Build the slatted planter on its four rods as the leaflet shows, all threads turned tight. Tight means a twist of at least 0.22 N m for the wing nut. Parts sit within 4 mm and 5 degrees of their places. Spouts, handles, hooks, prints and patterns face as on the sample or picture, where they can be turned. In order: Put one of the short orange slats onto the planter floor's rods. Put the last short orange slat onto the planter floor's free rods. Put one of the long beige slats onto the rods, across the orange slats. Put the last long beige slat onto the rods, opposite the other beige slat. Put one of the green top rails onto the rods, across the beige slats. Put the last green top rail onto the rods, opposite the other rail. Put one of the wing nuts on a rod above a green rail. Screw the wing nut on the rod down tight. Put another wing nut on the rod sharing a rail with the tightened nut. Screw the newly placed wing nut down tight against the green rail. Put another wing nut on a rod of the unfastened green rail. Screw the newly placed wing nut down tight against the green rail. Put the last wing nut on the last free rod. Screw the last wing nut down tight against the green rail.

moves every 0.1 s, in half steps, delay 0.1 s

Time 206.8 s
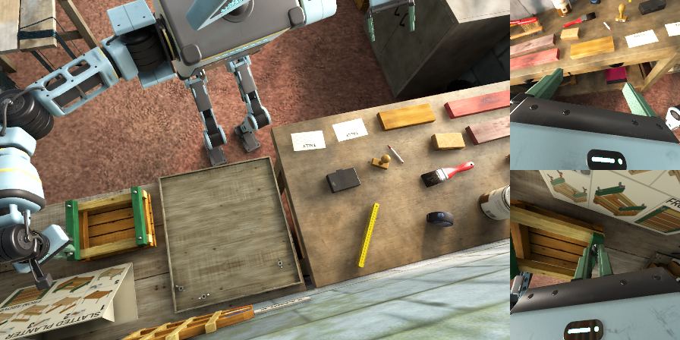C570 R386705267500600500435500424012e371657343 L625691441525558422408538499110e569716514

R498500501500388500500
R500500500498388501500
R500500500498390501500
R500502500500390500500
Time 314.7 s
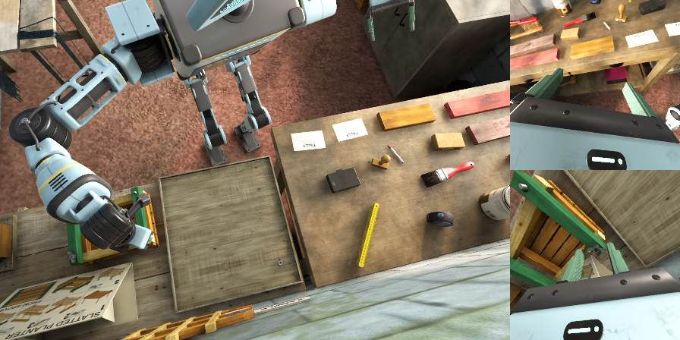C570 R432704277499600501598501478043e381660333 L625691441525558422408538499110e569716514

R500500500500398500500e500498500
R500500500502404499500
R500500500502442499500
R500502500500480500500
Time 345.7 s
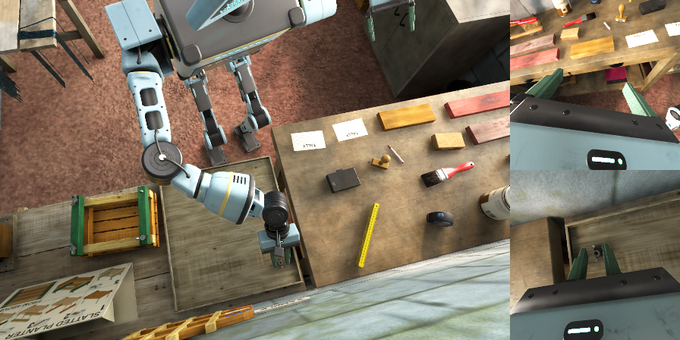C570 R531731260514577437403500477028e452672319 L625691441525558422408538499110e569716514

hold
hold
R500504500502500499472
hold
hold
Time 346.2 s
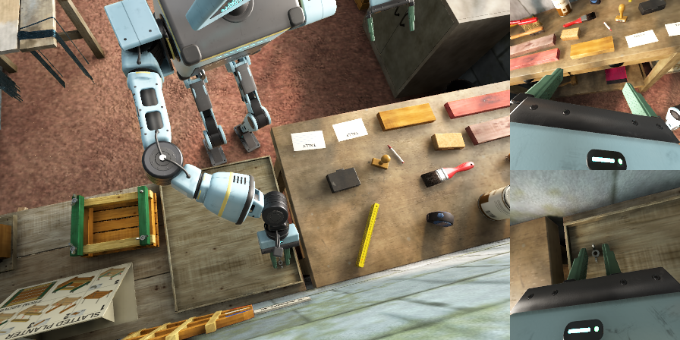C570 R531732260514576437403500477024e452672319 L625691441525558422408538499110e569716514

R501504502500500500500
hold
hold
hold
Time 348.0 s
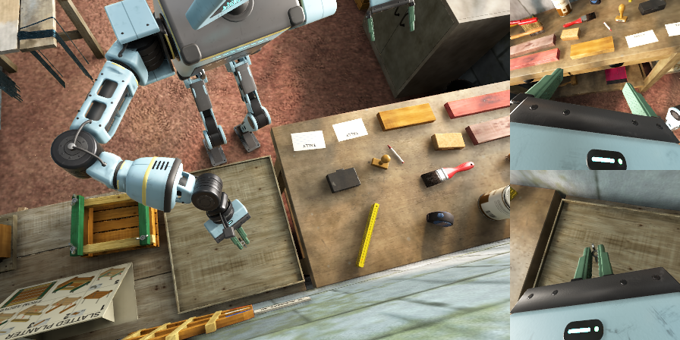C570 R501713274542576451425500434012e403661321 L625691441525558422408538499110e569716514

R410476541503462501500
R408476542500460500500
R406478543500460500500
R405478544500460500500
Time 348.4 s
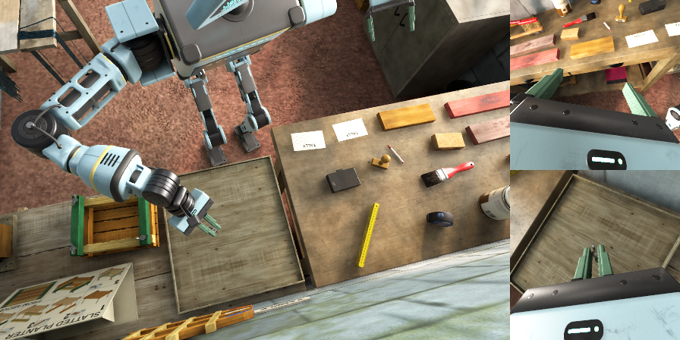C570 R481708282554576465446500416012e381660334 L625691441525558422408538499110e569716514

R405478544503460501500
R405478544503460501500
R404480542500460500500
R402482543500460500500
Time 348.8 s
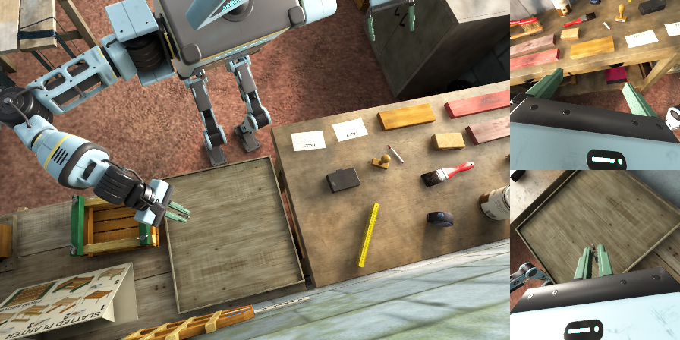C570 R460703292562577483473500404012e365661349 L625691441525558422408538499110e569716514

R403484545500462500500
R405490544502462499500e473510550
R409494543503462501500e480512543
R420498539502466499500e485512533 Le502502499
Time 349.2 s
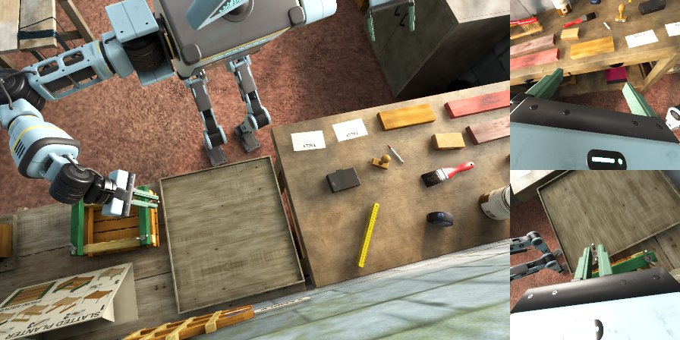C570 R439700301564577500501500400012e357663363 L625691441525558422408538499110e569716514

R435500529500472500500
R455504519500480500500
R473506513501488502500
R487504506
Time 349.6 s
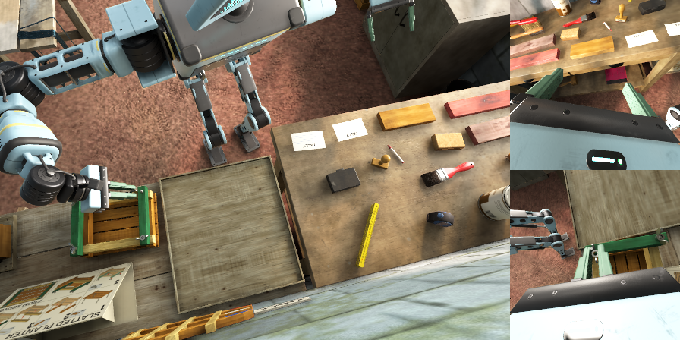C570 R425700307563576513521500402012e355664369 L625691441525558422408538499110e569716514

R497502502500498500500
R500500500
hold
hold
R506502501
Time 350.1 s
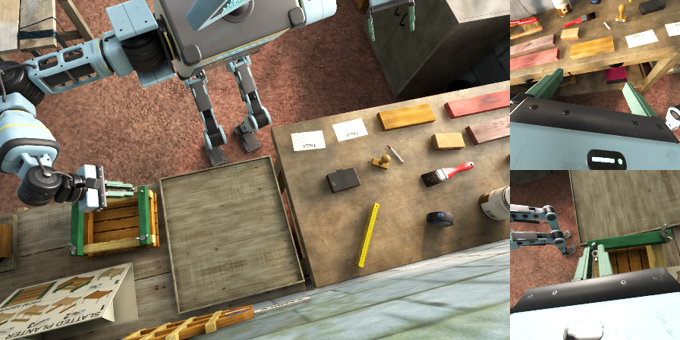C570 R423701308562577515524500403012e355665369 L625691441525558422408538499110e569716514

R512504504
R523508509498500501500
R528512511
R521514508497500499500
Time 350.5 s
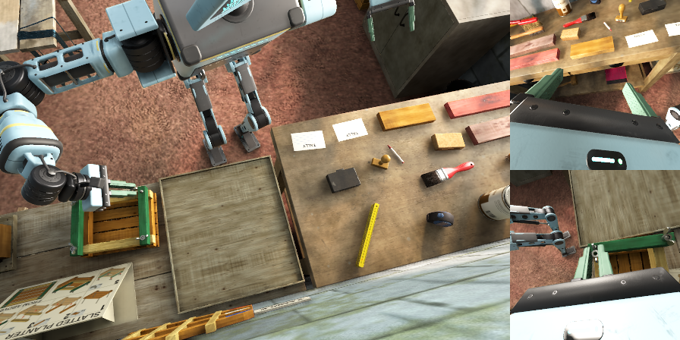C570 R426701309562577515524500403012e355664369 L625691441525558422408538499110e569716514

R512512504
R507512503
R501512502
R500510500
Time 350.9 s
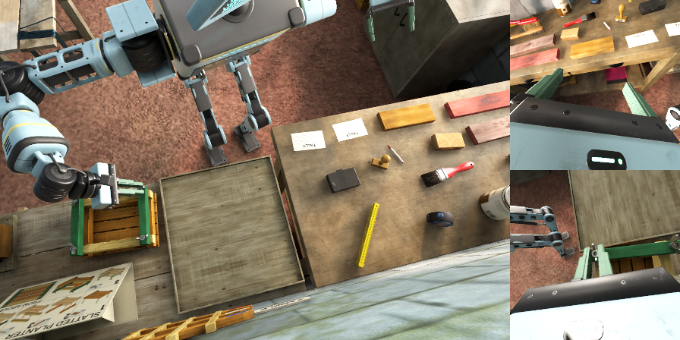C570 R429704311562577514524498403012e355664369 L625691441525558422408538499110e569716514

R499510498
R499514498
hold
hold
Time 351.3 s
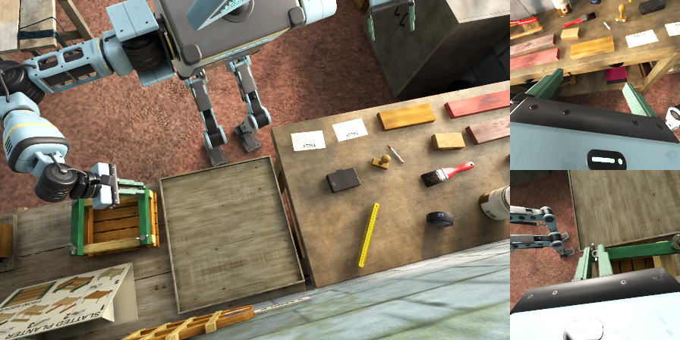C570 R429705311563576514524498403012e355664369 L625691441525558422408538499110e569716514

R499514498501514502500
R499514498501526502500
R499514498501532502500
R499514498502532503500e491510531 Le500498500
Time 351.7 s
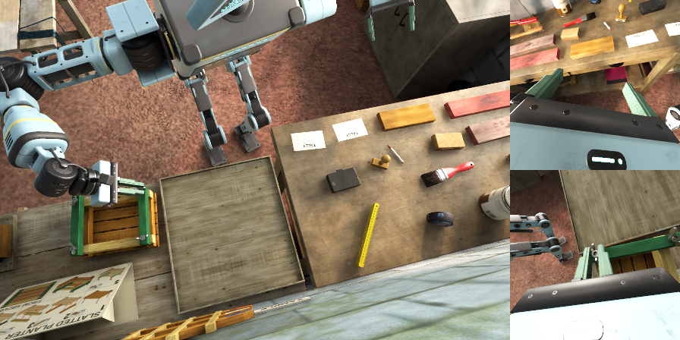C570 R429705310565576506511498401012e354665372 L625691441525558422408538499110e569716514

R499514498502532503500
R499514498502532503500
R500512500503532501500
R500508500501532502500
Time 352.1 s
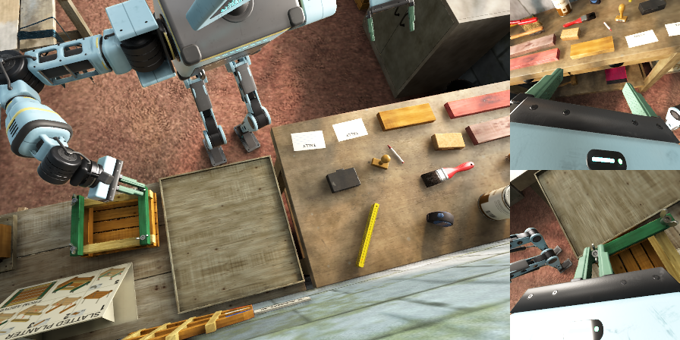C570 R429705310564577490487498401012e352666379 L625691441525558422408538499110e569716514

R500508500501532502500
R500508500501530502500
R500508500501518502500
hold
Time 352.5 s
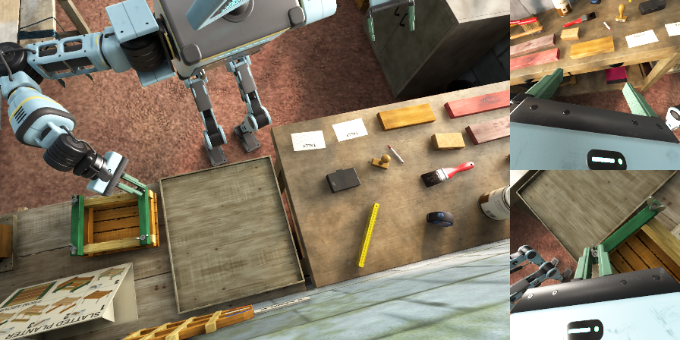C570 R429705309560576476466498406012e350665384 L625691441525558422408538499110e569716514

hold
R501502502
R501498502
R501496502
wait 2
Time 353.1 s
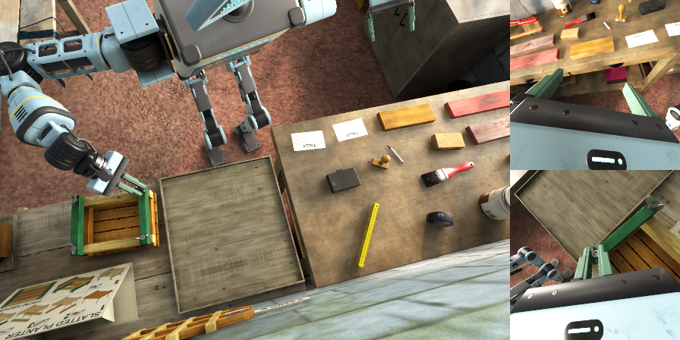C570 R429705309559577476465498406012e350665385 L625691441525558422408538499110e569716514

hold
R501498502502500499531
hold
R500498500
hold
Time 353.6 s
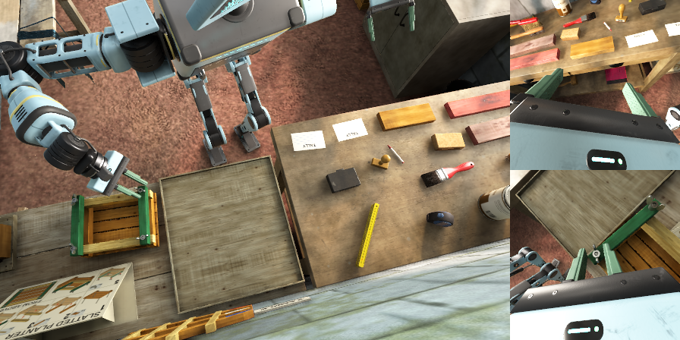C570 R429705310560577477465499406038e350665385 L625691441525558422408538499110e569716514

hold
hold
hold
R500500500500500504500
R498502501504500510500
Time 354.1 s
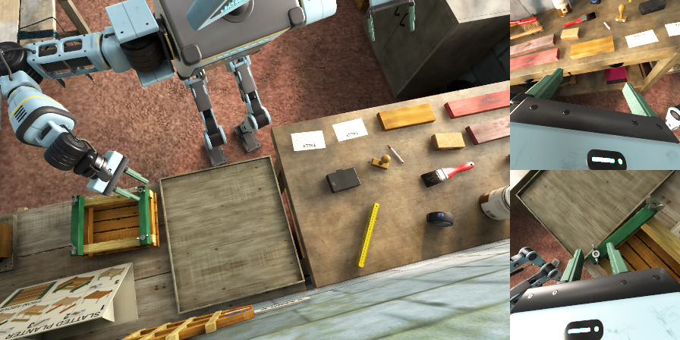C570 R429705310559577477465499406043e350665385 L625691441525558422408538499110e569716514

R498502501506500517500
R499500498509500525500
R500500500512500530500
R498502501513500532500
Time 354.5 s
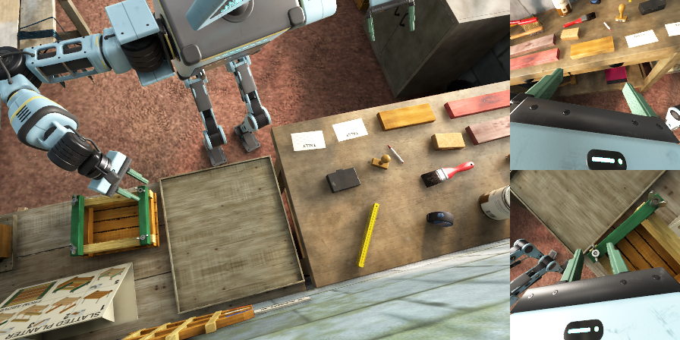C570 R429705310547586481465498406043e351664379 L625691441525558422408538499110e569716514

R496500500513500532500
R496498500511502533500
R496498500511502533500
R498498501512500530500
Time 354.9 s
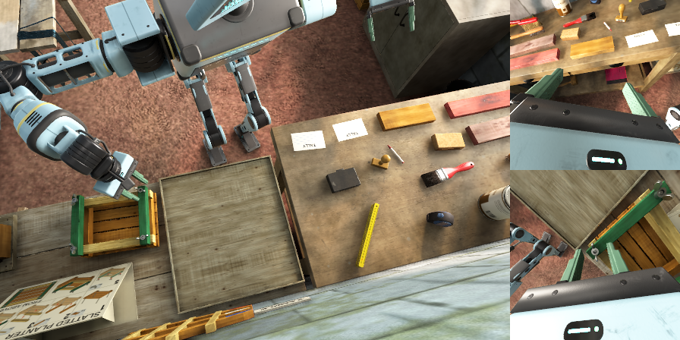C570 R428705310525596489465498407043e355662367 L625691441525558422408538499110e569716514

R498498501512500530500
R497498499511500529500
R497498499508500521500
R498498501505500511500
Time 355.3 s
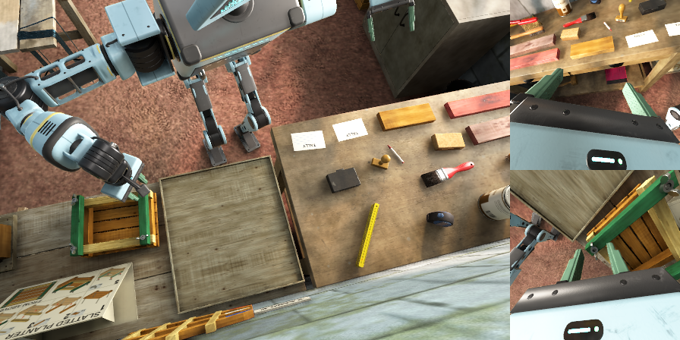C570 R428704310504600497465499406043e362661355 L625691441525558422408538499110e569716514

R498498501502500506500
hold
hold
R501502502503500501500
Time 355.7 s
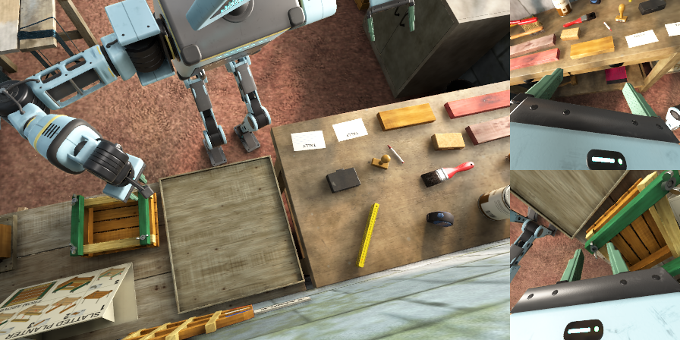C570 R428704310500600498465498406043e363661352 L625691441525558422408538499110e569716514

R502502503504494502500
R501502502504458502500
R500500500503418501500
R500500500502400499500
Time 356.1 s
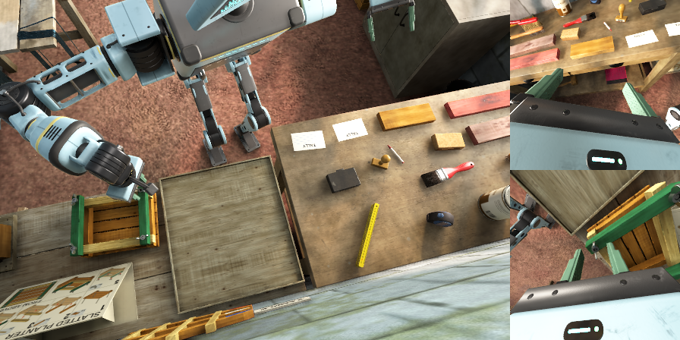C570 R428705310498600500486500401043e364661351 L625691441525558422408538499110e569716514

R501500502502398499500
R500500500502396499500
R500500500502398499500
R498500501502398499500
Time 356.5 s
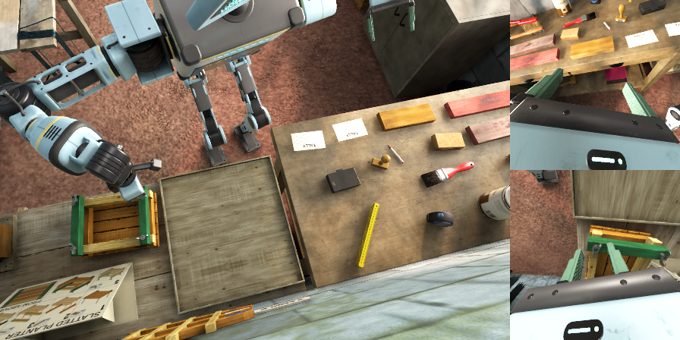C570 R428704310499600500558501419043e364662351 L625691441525558422408538499110e569716514

R500500500502396499500
R500500500503396501500
R500500500503398501500e500494500 Le500500500
R500500500502398499500
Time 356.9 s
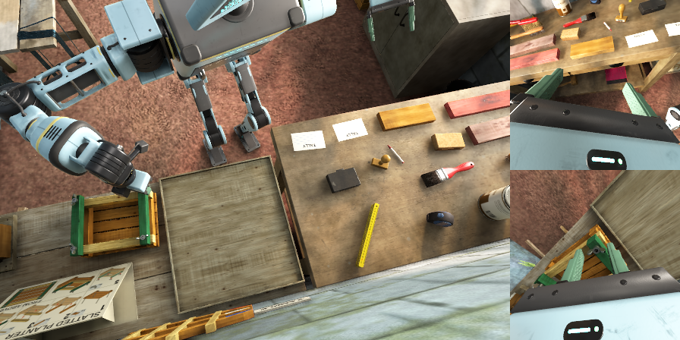C570 R428705311498600501598502482043e364662351 L625691441525558422408538499110e569716514

R500498500502396499500
R500502500502396499500
R500500500502404499500
R500500500500440500500
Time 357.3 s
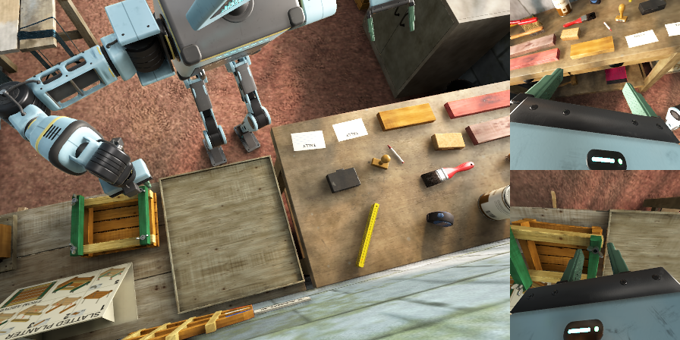C570 R428704310499600500583501556043e364661351 L625691441525558422408538499110e569716514

R500500500
R500500500500498500500
R500500500500500500460
R500500500500500500460
